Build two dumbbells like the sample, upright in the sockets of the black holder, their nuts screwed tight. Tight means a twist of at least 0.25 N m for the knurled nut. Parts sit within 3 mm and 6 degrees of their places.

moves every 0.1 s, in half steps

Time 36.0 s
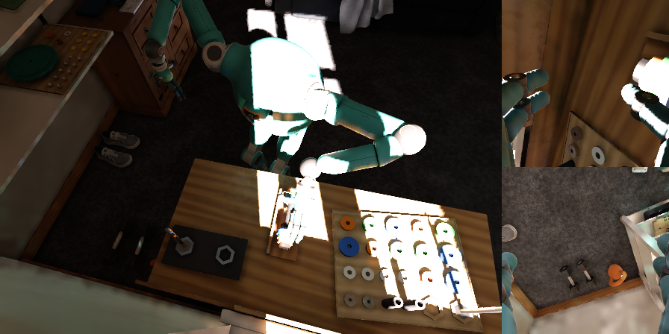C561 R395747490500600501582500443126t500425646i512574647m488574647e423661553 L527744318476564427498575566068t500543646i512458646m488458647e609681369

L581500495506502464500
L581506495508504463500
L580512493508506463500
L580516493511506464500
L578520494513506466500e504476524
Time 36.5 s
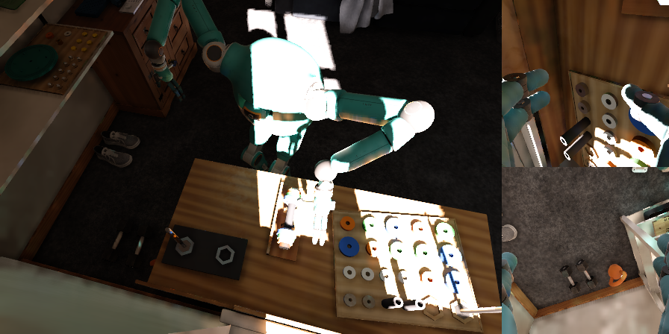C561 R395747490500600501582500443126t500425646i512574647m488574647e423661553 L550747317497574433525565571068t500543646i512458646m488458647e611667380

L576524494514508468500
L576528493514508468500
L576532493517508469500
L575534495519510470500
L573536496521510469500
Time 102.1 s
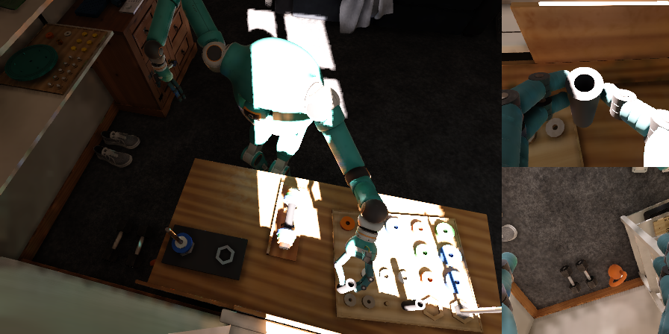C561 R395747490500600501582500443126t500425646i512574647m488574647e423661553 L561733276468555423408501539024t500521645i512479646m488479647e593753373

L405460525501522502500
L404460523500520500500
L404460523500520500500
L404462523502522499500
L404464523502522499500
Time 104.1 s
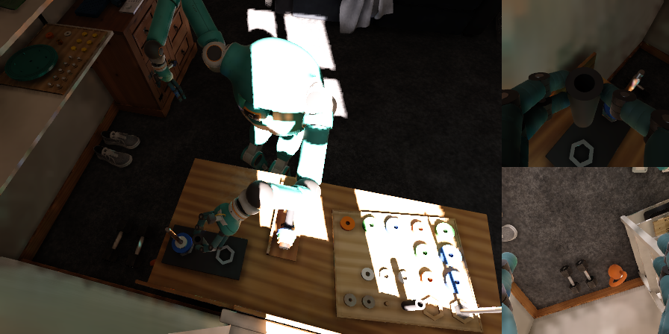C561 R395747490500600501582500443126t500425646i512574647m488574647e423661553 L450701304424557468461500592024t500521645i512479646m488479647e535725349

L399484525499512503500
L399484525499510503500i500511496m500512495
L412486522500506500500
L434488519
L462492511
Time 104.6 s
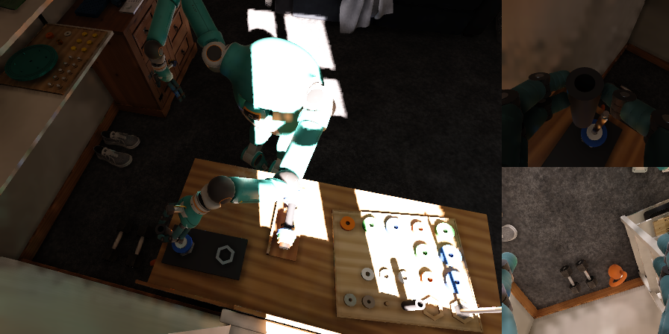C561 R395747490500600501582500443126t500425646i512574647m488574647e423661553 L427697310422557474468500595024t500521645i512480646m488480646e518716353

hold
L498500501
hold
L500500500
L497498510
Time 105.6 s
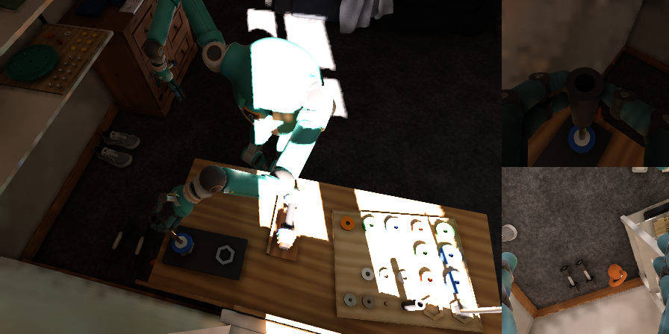C561 R395747490500600501582500443126t500425646i512574647m488574647e423661553 L421699318422556473468501595024t500521645i512480646m488480646e515719355

L499526503
L502528499
L500536500
L500542500
L500560500
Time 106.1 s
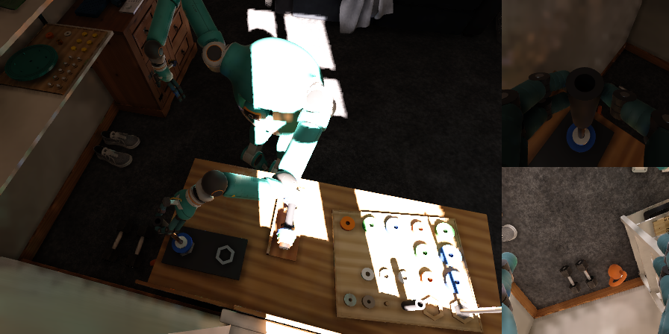C561 R395747490500600501582500443126t500425646i512574647m488574647e423661554 L421708318422556473468501595024t500521645i512480646m488480646e518725355

L500584500
L500602500
L500608500
L500604500
L500600500
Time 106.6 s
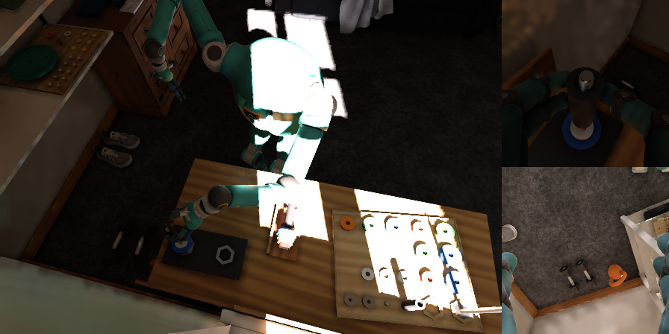C561 R395747490500600501582500443126t500425646i512574647m488574647e423661554 L420734318422556473468501595024t500521645i512480646m488480646e523742360

L502584499
L502556499
L500528500
L500512500
hold
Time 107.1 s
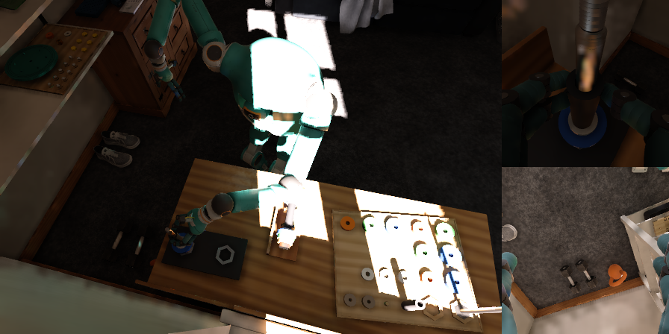C561 R395747490500600500582500443126t500425646i512574647m488574647e423661554 L420747318421555473468501595024t500521645i512480646m488480646e526749364

hold
Le512492487
L500506500499500498500e523480475
Le527472469
Le529466469
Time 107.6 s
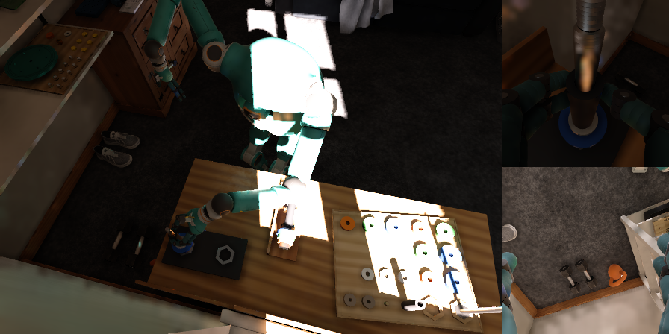C561 R396747490500600501582500443126t500425646i512574647m488574647e423661553 L420747318421555472468502595024t500521645i512480646m488480646e530745360

Le527464469
Le521468476
hold
hold
L500500500500500500500
hold
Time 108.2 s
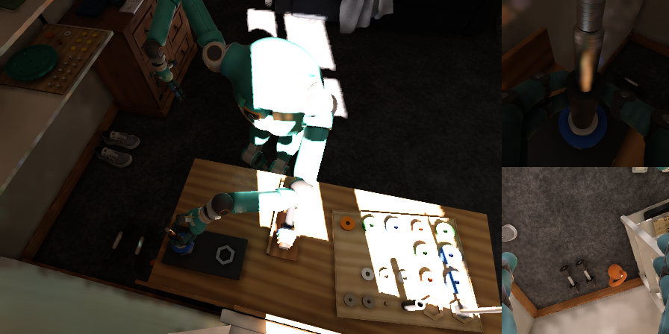C561 R395747490500600501582500443126t500425646i512574647m488574647e423661553 L420747318421555472468502595024t500521645i512480646m488480646e534739355

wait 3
L500502500t500493498i500506499m500506499
L500506500502500499500t500501500i500501500m500501500
Lt500501500i500499500m500499500
Lt500502500i500497500m500497500
L500506500t500503500i500496500m500496500
Lt500508500i500492500m500492500
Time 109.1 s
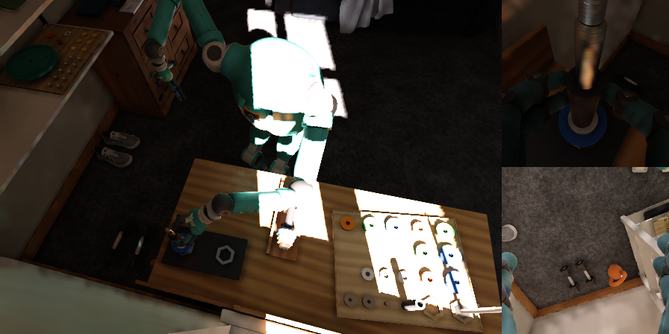C561 R395747490500600501582500443126t500425646i512574647m488574647e423661553 L421748318422556473468501595030t500525645i512477646m488477646e534739355

Lt500512500i500488500m500488500
L500498500
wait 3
Li500499500
hold
hold
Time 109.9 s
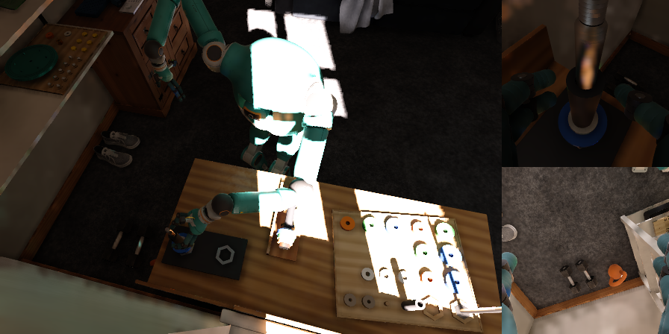C561 R395747490500600501582500443126t500425646i512574647m488574647e423661554 L421748318422556473468501595054t500536645i512465646m488465646e534739355

L510494503
L527484510
L551472512
L574460512499500498500
L591460506501498496500
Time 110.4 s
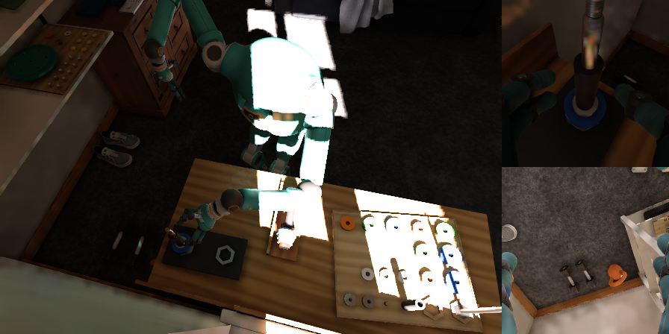C561 R395747490501600501582500443126t500425646i512574647m488574647e423661554 L431742321422556472468502595054t500536645i512465646m488465646e543739353

L599470499502496493500
L604484489504492488500e581480489
L606496482505490483500e580474491
L605502478504490482500e577474496
L605506478504490482500e574474500
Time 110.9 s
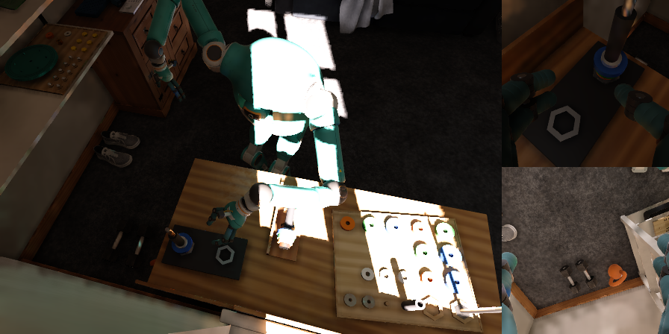C561 R395747490500600500582500443126t500425646i512574647m488574647e423661554 L459738318431565468461503592054t500536645i512465646m488465646e565734351

L604508476506490481500
L604510476508492480500
L604512476506492481500
L602514477506490481500
L602516477508492480500
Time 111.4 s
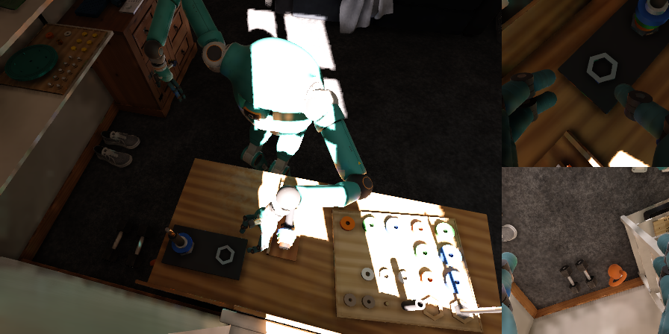C561 R395747490500600500582500443126t500425646i512574647m488574647e423661554 L488741312446578467454506588054t500536645i512465646m488465646e584727353

L603518475510492480500
L603520475510492482500
L602520477509492482500
L600522478509494482500
L601526475510494482500
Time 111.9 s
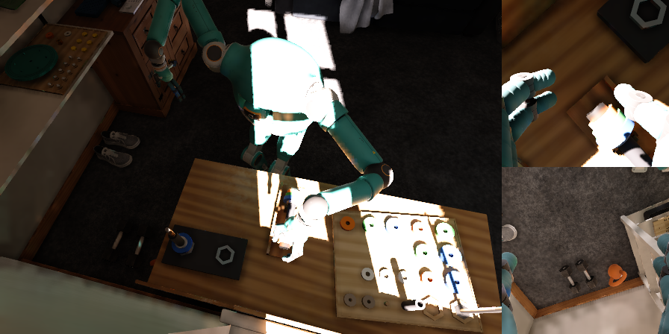C561 R395747490500600500582500443126t500425646i512574647m488574647e423661554 L517747305463588471449507586054t500536645i512465646m488465646e599719359

L601528475512494481500
L600530478512494481500
L600532478513494483500
L600534476513494483500
L598536476513494483500
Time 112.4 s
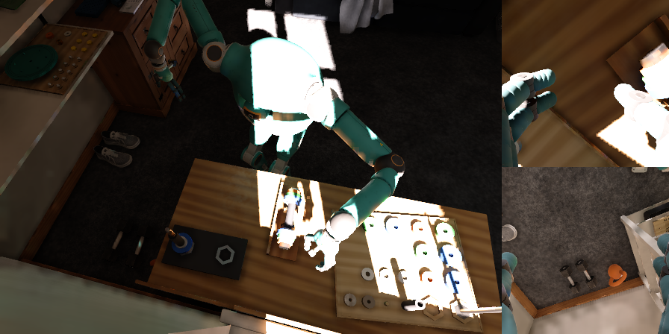C561 R395747490500600500582500443126t500425646i512574647m488574647e423661554 L545756299479596481445505583054t500536645i512465646m488465646e607714364

L598538476513494483500
L598538478514496485500
L596538477516496484500
L596542477516496484500
L594542478512496487500
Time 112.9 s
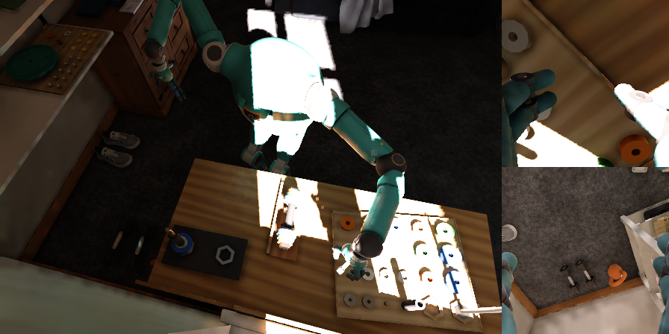C561 R395747490500600501582500443126t500425646i512574647m488574647e423661554 L572766293494600494442501582054t500536645i512465646m488465646e607714364

L596542479511496490500
L596542477508498493500
L583536482504498494500
L561528487502498495500
L537516491
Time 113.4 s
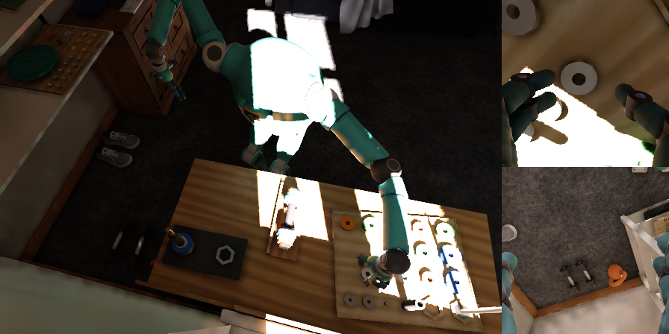C561 R396747490500600501582500443126t500425646i512574647m488574647e423661554 L596776288500600501440499580054t500536645i512465646m488465646e604717362

L516508497
hold
hold
hold
L498510501
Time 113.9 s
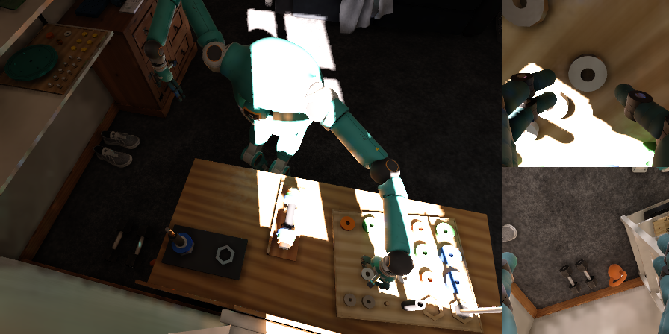C561 R395747490500600501582500443126t500425646i512574647m488574647e423661553 L598778287500600501440499580054t500536645i512465646m488465646e603717361

L496520501498502501500
L496532501
L498538501
L498536501
L498524501
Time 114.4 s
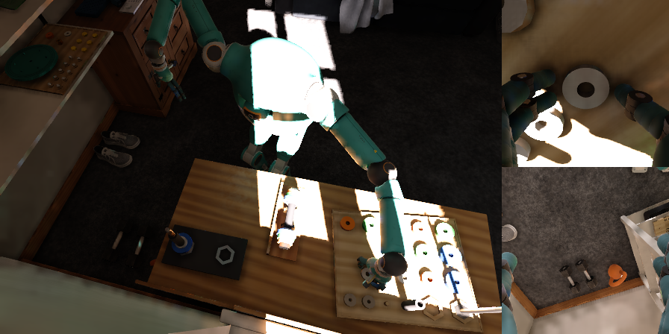C561 R395747490500600501582500443126t500425646i512574647m488574647e423661553 L597786288500600500441500581054t500536645i512465646m488465646e602721362

L500510500
L500504500
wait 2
Lt500495500i500505500m500505500
L500502500500500500500
Lt500495500
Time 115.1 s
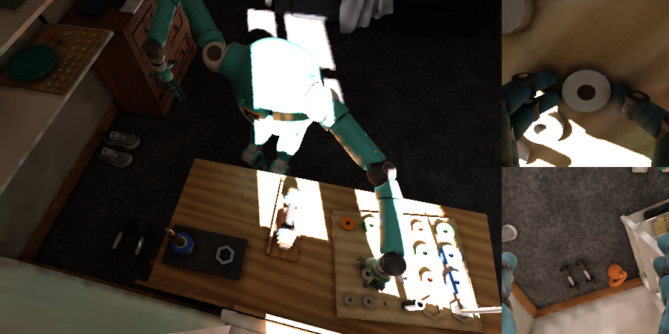C561 R395747490500600501582500443126t500425646i512574647m488574647e423661553 L597787287500600500441500580048t500533646i512467646m488468646e602722362

Lt500495500i500505500m500505500
Lt500495500
Lt500495500i500505500m500504500
Lt500500499i500505500m500499500
Lt500501500i500505500
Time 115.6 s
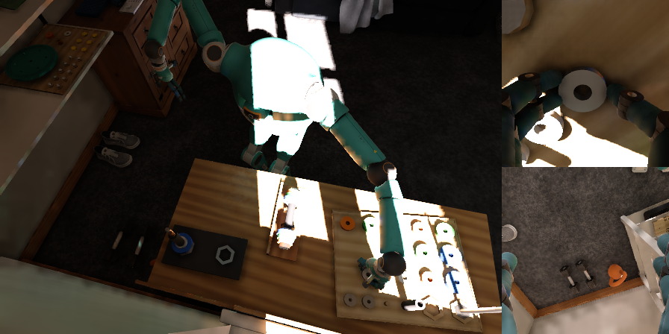C561 R395747490500600501582500443126t500425646i512574647m488574647e423661553 L597787288500600500441500581040t500529646i512472646m488471646e602722362

Li500505500
hold
Li500501500
Lt500494498i500503499m500504499
Lt500488497i500508498m500509498
Lt500484495i500512497m500512497
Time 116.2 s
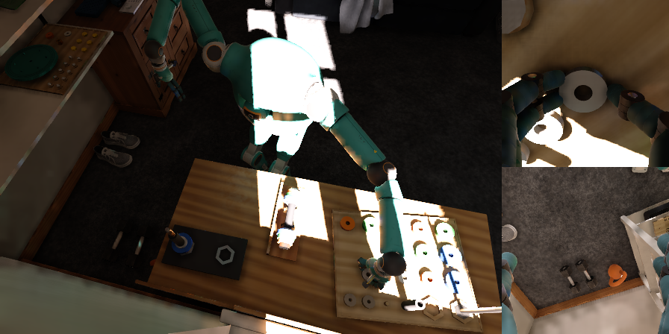C561 R395747490500600501582500443126t500425646i512574647m488574647e423661553 L597787288500600500441500580038t500528645i512474646m488472646e602722362

Lt500486496m500511498
Lt500486496i500513497m500512498
hold
Li500512497
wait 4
L500492500
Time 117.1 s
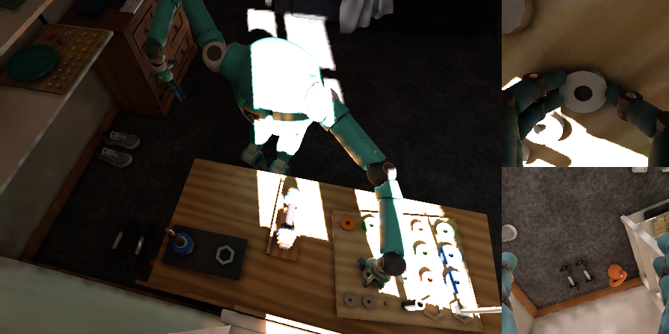C561 R395747490500600501582500443126t500425646i512574647m488574647e423661553 L597787288500600500441500581036t500527645i512475646m488473646e602722362

L500474500
L487450500500502500500t500491498i500508498m500508498
L465428502500504500500e508462499
L440422504500510500500e506458498
L422430506500516500500m500507498e495472491
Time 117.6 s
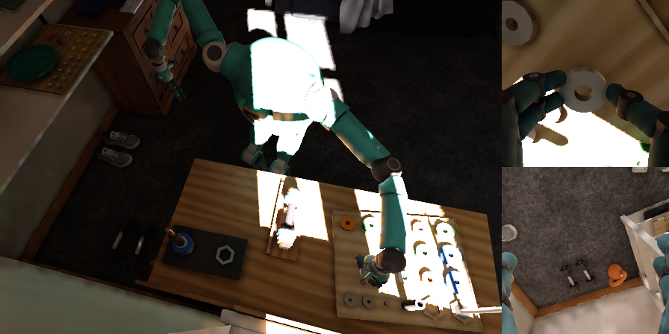C561 R396747490500600501582500443126t500425646i512574647m488574647e423661554 L592775288500600500443501582036t500528645i512475646m488473646e604715362

L410440508501518502500
L407442507501520502500
L405446508500522500500
L403446508500524500500
L405444508502522499500
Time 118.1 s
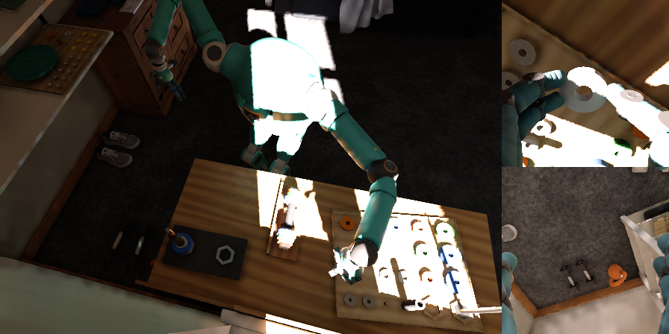C561 R395747490500600501582500443126t500425646i512574647m488574647e423661553 L564757291500600499461501592036t500528645i512475646m488473646e597712357

L405444506500522500500e449486469
L403446508501522502500e452468472
L404446510501522502500e450458473
L405444508500522500500e444454473
L405446508500524500500e438462475
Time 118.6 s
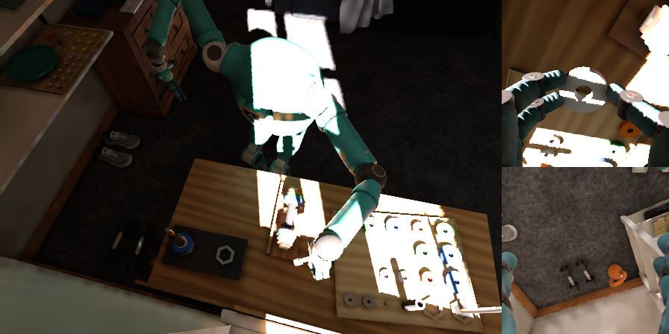C561 R396747490500600501582500443126t500425646i512574647m488574647e423661553 L538742293501600500481501598036t500528645i512475646m488473646e583704349

L405446508501524502500e435460478
L403444508501522502500e433454483
L405444508500522500500e425454486
L403444508500522500500e421456492
L403446508498520501500e415456494
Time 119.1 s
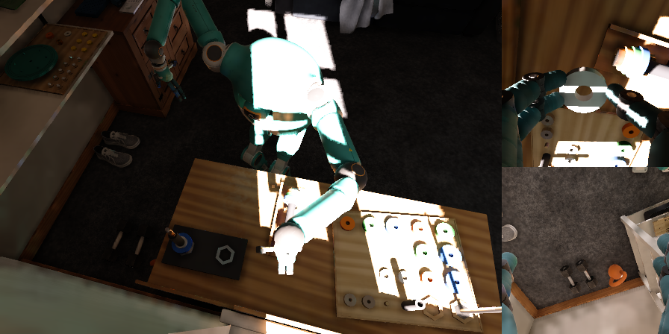C561 R395747490500600501582500443126t500425646i512574647m488574647e423661553 L512727295500600500503500600036t500528645i512475646m488473646e563692344

L408448509500516500500e414456502
L418452507500510500500e418458507
L439462507498506501500e434468506
L463480504
L485492501
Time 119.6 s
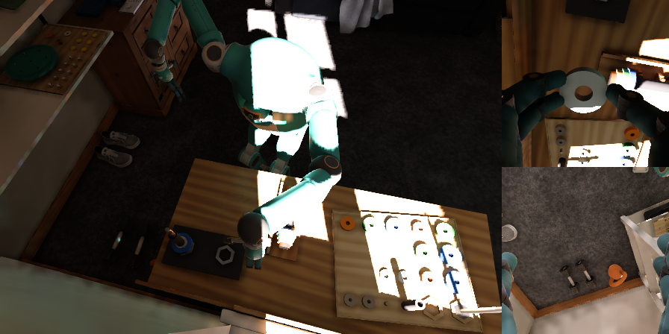C561 R395747490501600501582500443126t500425646i512574647m488574647e423661553 L493716297500600500512500599036t500528645i512475646m488473646e544682345

L497500499
hold
hold
B500499500
B501496500
B503491500
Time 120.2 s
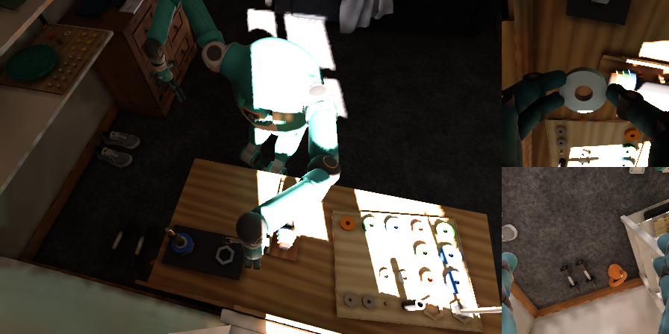C561 R395747490500600501582500443126t500425646i512574647m488574647e423661554 L492716297500600499512501599036t500528645i512475646m488473646e543682346

B505487500
B506483500
B507478500
B508475500
B510472500
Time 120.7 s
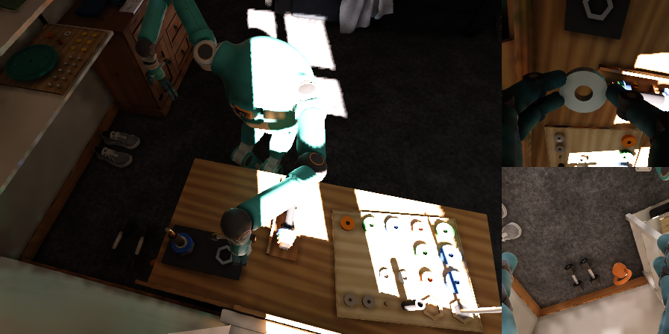C561 R385747493500600501582500443126t500425646i512574647m488574647e412661557 L482716300500600499512501599036t500528645i512475646m488473646e532683349

B511469500
B511466500
B512465500
B512464500
B512463500
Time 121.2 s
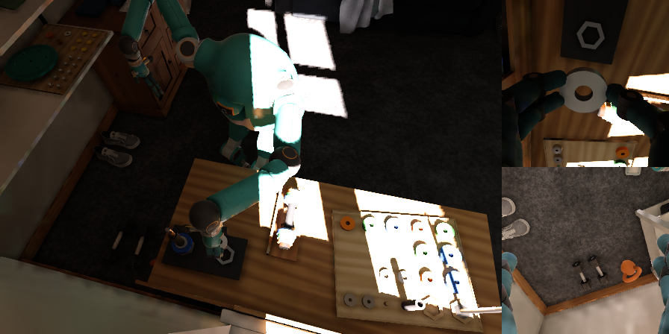C561 R366747499500600501582500443126t500425646i512574647m488574647e394661562 L463715306500600499512501599036t500528645i512475646m488473646e514682354

B512462500
B513463500
B512464500
B511466500
B511468500
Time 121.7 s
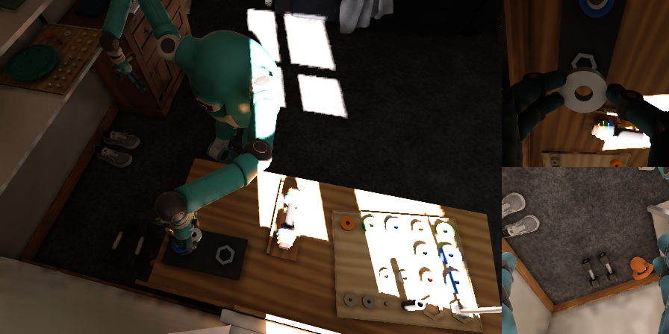C561 R345747505501600501582500443126t500425646i512574647m488574647e373661568 L442716312500600499512501599036t500528645i512475646m488473646e493683360

B510471500
B509474500
B508477500
B507480500
B505485500
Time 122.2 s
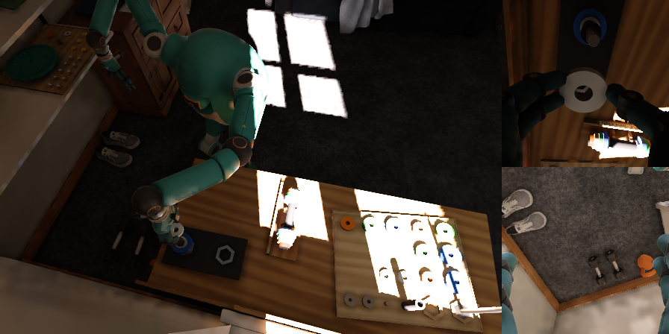C561 R331747509501600501582500443126t500425646i512574647m488574647e359661572 L428716316500600499512501599036t500528645i512475646m488473646e479682364

B503490500
B502494500
hold
hold
hold
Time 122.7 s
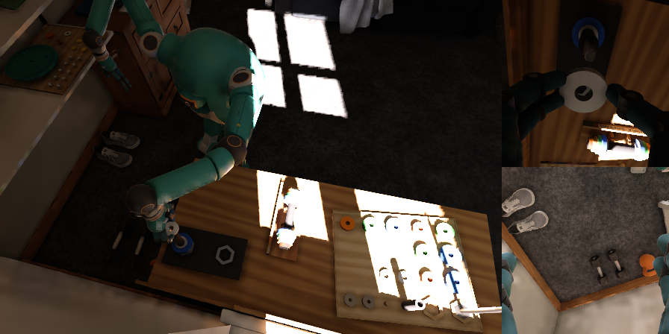C561 R328747509501600501582500443126t500425646i512574647m488574647e356661573 L425716316500600499512501599036t500528645i512475646m488473646e476682365

hold
hold
L481502507
L466504512499500498500
L465510510499500496500
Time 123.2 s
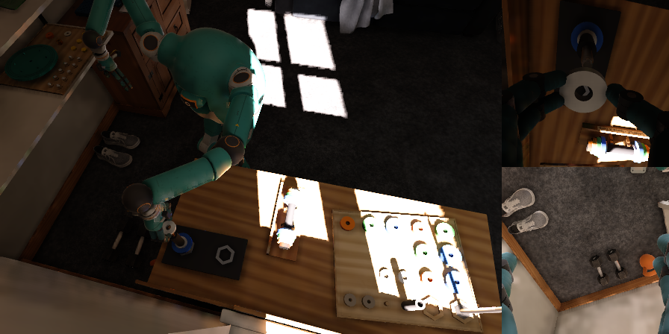C561 R329747509500600501582500443126t500425646i512574647m488574647e356661573 L422716318500600499512501599036t500528645i512475646m488473646e473683365

L477518506
L489522504
L497524503
L500524500
L500528500
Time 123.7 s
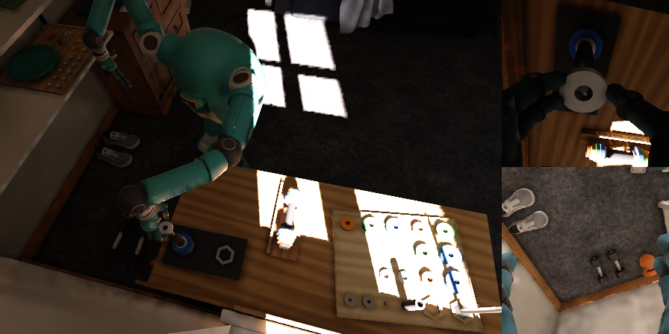C561 R328747509500600501582500443126t500425646i512574647m488574647e356661573 L419722319502600499512501599036t500528645i512475646m488473646e472686365

L500534500
L500542500
L500556500
L500566500
L500554500
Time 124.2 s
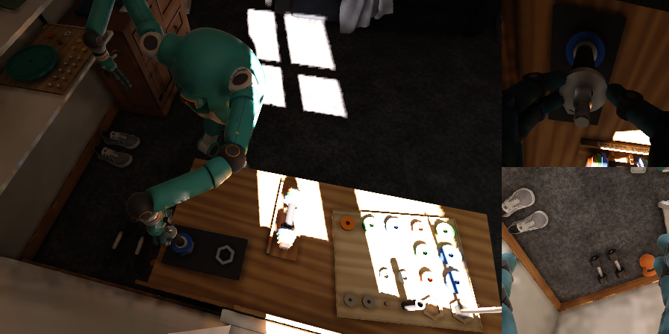C561 R328747509500600501582500443126t500425646i512574647m488574647e356661573 L418735319502600499512501599036t500528645i512475646m488473646e475693364

L500534500
L500516500
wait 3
L500502500
L500504500m500508498
L500506500
L500500500t500488497i500509498m500510497
Lt500487497
hold
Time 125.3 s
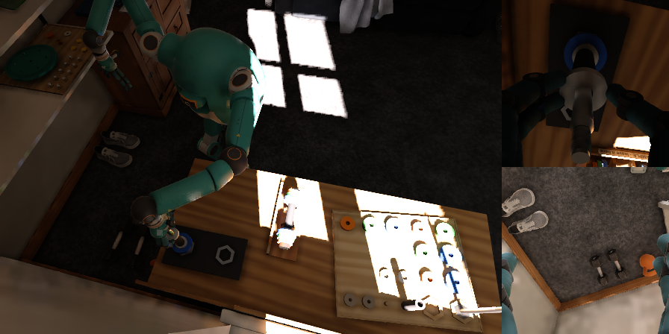C561 R328747509500600501582500443126t500425646i512574647m488574647e356661573 L418740319501600499512501599036t500527645i512475646m488473646e476695363

Li500509498
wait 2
Lt500489497i500508498m500509498
Lt500496499i500503499m500504499
Lt500501500i500499500m500499500
Lt500502500i500498500m500498500
Lt500503500i500497500m500497500
Lt500504500i500496500m500496500
Lt500510500i500489500m500490500
L502500499t500517500i500481500m500482500
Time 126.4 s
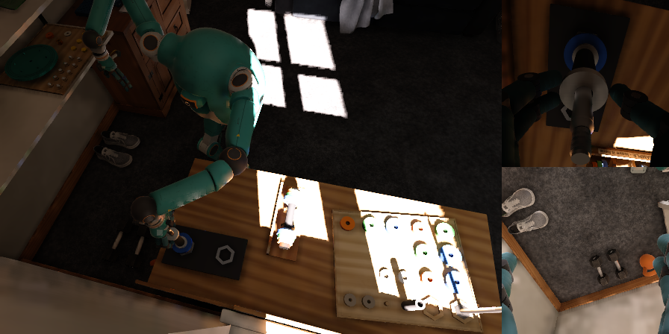C561 R328747509500600501582500443126t500425646i512574647m488574647e356661573 L418740319502600499512501599048t500534645i512469646m488467646e476696363

Lt500519500i500479500m500481500
Lt500514500i500485500m500487500
hold
hold
hold
hold
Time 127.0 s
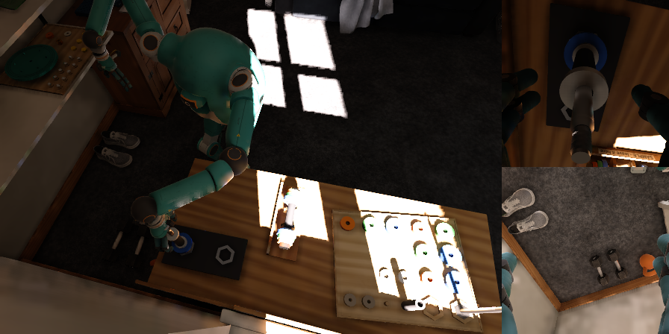C561 R328747509500600501582500443126t500425646i512574647m488574647e356661573 L419740319502600499512501599087t500553646i512448646m488449646e476696363

hold
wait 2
L516496499
L539490495
L566482488
L586478480
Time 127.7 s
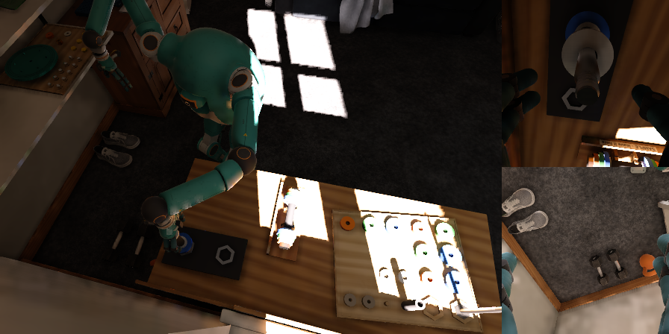C561 R328747509501600501582500443126t500425646i512574647m488574647e356661573 L429737317502600498512501599087t500553646i512448646m488449646e483695363

L598486472
L602500464
L603512460499504498500
L599520457497506497500e557498512
L597524458493510498500e557498512
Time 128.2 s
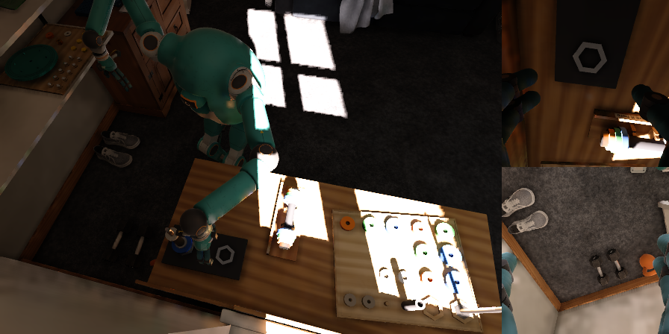C561 R328747509500600500582500443126t500425646i512574647m488574647e356661573 L457739306502600497516503599087t500553646i512448646m488449646e501694364

L600526459490514497500e558502514
L601530463490514495500e556506514
L601528467490516495500e558500520
L603530473489516493500
L605530478489516493500
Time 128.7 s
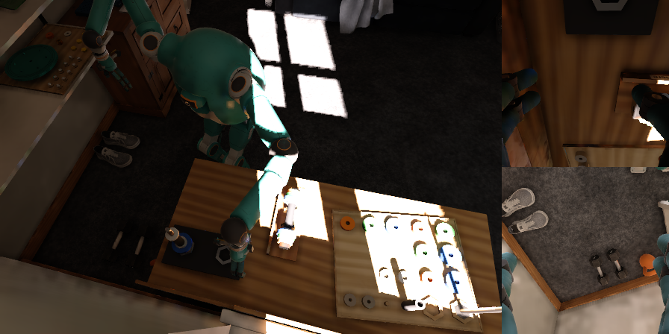C561 R328747509500600500582500443126t500425646i512574647m488574647e356661573 L485747297506599487530511595087t500553646i512448646m488449646e517694369

L605532486491516493500
L606530493491516493500
L606532501490516491500
L605532510490514491500
L603532521492514490500
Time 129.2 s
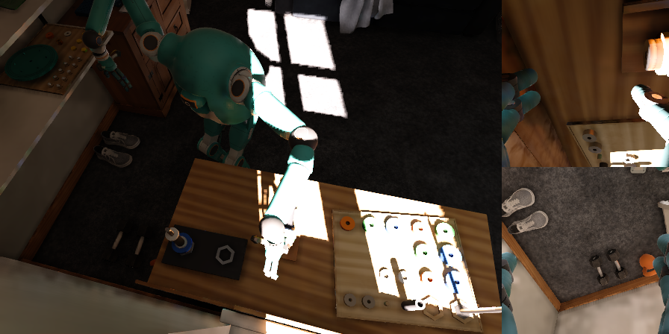C561 R328747509501600500582500443126t500425646i512574647m488574647e356661573 L514756297512597477545516588087t500553646i512448646m488449646e533692378

L602532530494516489500
L600532539493516487500
L597532547493514487500
L592530552494514489500
L590528558496514489500
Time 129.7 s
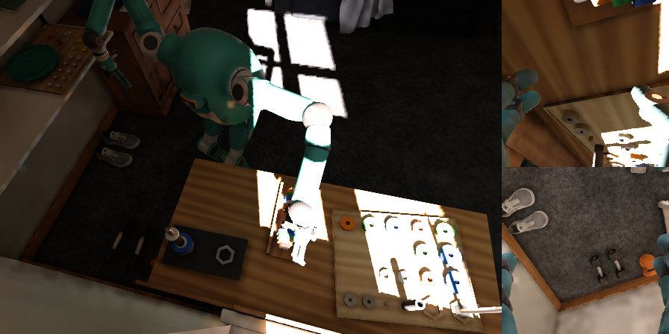C561 R328747509500600500582500443126t500425646i512574647m488574647e356661573 L541764309519593469559515579087t500553646i512448646m488449646e544679392

L588528563497512486500
L584528566497512484500e511462538
L582528571497512486500
L578528572498512488500
L579526574500510487500
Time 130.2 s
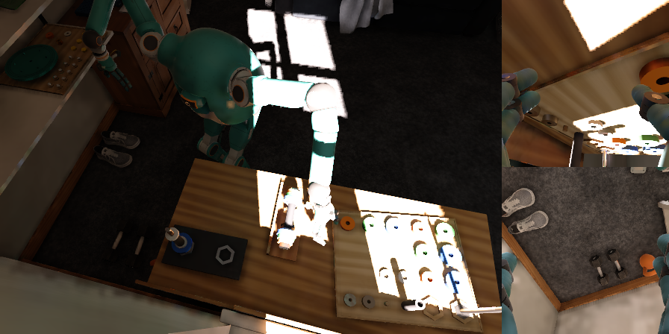C561 R328747509500600501582500443126t500425646i512574647m488574647e356661573 L564772328527589463569508572087t500553646i512448646m488449646e546668401

L576526573499506490500
L563522560500504494500
L545516544
L526510525
hold
